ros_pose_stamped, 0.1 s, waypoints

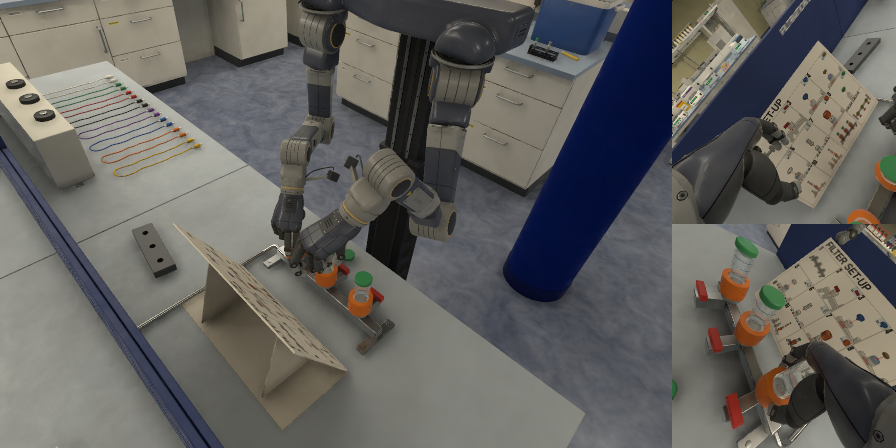R 391 29 107, -1 0 -100, 78 63 -1, 51, tips 15 13 124, 24 79 125, 7 80 125, -10 41 56, -22 41 51. L 501 239 282, 0 0 -100, -90 44 0, 56, tips 15 -11 124, 24 -82 126, 6 -82 125, -10 -40 66, -22 -39 59. Base. Camera 875 627 895, -53 -50 -68, -71 70 4
right_pose: {position: {x: 0.3906, y: 0.0291, z: 0.1072}, orientation: {x: -0.431, y: -0.902, z: 0.002, w: 0.004}}
right_gripper: {position: 0.0512}
right_thumb: {thumb_x: 0.0146, thumb_y: 0.0132, thumb_z: 0.1242}
right_index: {index_x: 0.0237, index_y: 0.0790, index_z: 0.1252}
right_middle: {middle_x: 0.0066, middle_y: 0.0798, middle_z: 0.1250}
right_ring: {ring_x: -0.0096, ring_y: 0.0414, ring_z: 0.0563}
right_little: {little_x: -0.0218, little_y: 0.0415, little_z: 0.0514}
left_pose: {position: {x: 0.5009, y: 0.2393, z: 0.2821}, orientation: {x: 0.531, y: -0.847, z: -0.002, w: 0.000}}
left_gripper: {position: 0.0558}
left_thumb: {thumb_x: 0.0147, thumb_y: -0.0112, thumb_z: 0.1243}
left_index: {index_x: 0.0239, index_y: -0.0822, index_z: 0.1256}
left_middle: {middle_x: 0.0061, middle_y: -0.0818, middle_z: 0.1254}
left_ring: {ring_x: -0.0097, ring_y: -0.0402, ring_z: 0.0656}
left_little: {little_x: -0.0215, little_y: -0.0393, little_z: 0.0592}
base: {forward: 0.0000, left: 0.0000, turn_left: 0.000}

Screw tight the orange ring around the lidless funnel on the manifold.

right_pose: {position: {x: 0.3906, y: 0.0289, z: 0.1070}, orientation: {x: -0.665, y: -0.747, z: 0.002, w: 0.003}}
right_gripper: {position: 0.0366}
right_thumb: {thumb_x: 0.0162, thumb_y: 0.0280, thumb_z: 0.1223}
right_index: {index_x: 0.0228, index_y: 0.0721, index_z: 0.1245}
right_middle: {middle_x: 0.0063, middle_y: 0.0728, middle_z: 0.1232}
right_ring: {ring_x: -0.0106, ring_y: 0.0433, ring_z: 0.0555}
right_little: {little_x: -0.0212, little_y: 0.0407, little_z: 0.0521}
left_pose: {position: {x: 0.5014, y: 0.2398, z: 0.2817}, orientation: {x: 0.529, y: -0.848, z: -0.002, w: 0.001}}
left_gripper: {position: 0.0562}
left_thumb: {thumb_x: 0.0147, thumb_y: -0.0113, thumb_z: 0.1244}
left_index: {index_x: 0.0238, index_y: -0.0824, index_z: 0.1256}
left_middle: {middle_x: 0.0061, middle_y: -0.0819, middle_z: 0.1253}
left_ring: {ring_x: -0.0098, ring_y: -0.0403, ring_z: 0.0652}
left_little: {little_x: -0.0214, little_y: -0.0395, little_z: 0.0587}
